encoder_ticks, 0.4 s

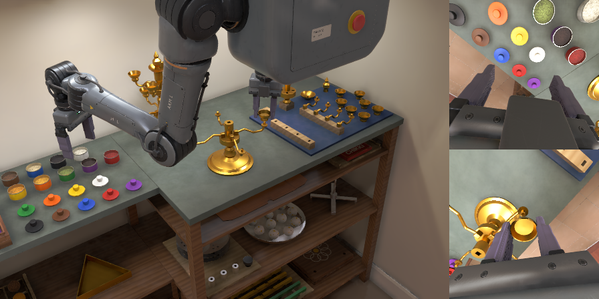R joints 78 31 -116 124 -65 -26 45, 287 -127 163, 1 3 -100, -72 -69 -3, 40. L joints 10 3 21 97 -3 -107 16, 459 400 170, 0 0 -100, 57 -82 0, 94. Torso joints 655. Base. Camera -722 682 898, 70 -45 -56, -56 -82 -3
2941,2406,723,3454,1308,1750,2555,40,2165,2079,2291,3149,2013,827,2233,94,655,0,0,2048

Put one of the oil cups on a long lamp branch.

2935,2410,714,3450,1316,1722,2544,30,2165,2080,2291,3148,2013,827,2233,94,655,0,0,2048
